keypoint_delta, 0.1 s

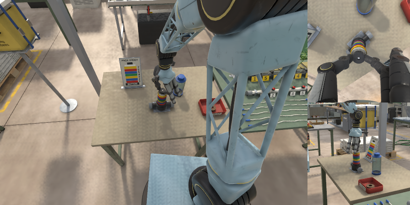R 54 634 546, 0 100 -1, 77 0 -64, 29, tips 0 -27 176, 30 102 174, 0 25 178, -30 105 172. Camera 827, 0 82 58, 100 0 0

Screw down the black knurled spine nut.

R501497502515500495484500505t500517494i500507495m500476491r500500500
